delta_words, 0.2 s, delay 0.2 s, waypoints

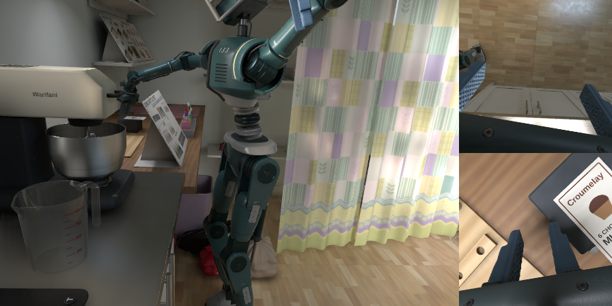R -561 352 1796, -34 92 20, 52 1 85, 30. L 148 -62 728, 32 95 -3, -8 0 -100, 110. Base. Camera 1321, 1 30 96, 100 -5 0

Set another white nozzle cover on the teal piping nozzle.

R left 80 down 28 near 53 tipaway 3 ccw 1 tipleft 5 L right 0 tipleft 1
